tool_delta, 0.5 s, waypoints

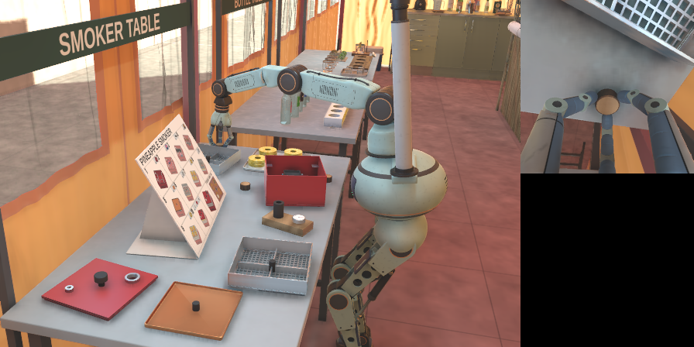R -157 761 2272, -6 100 5, -88 -8 47, 34, tips 0 -25 147, 22 13 148, -22 13 147. Base. Camera 785, 1 37 93, 100 -2 0

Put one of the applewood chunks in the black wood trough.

R500487480500500500483t500509496i488493494m512493494 B500500500
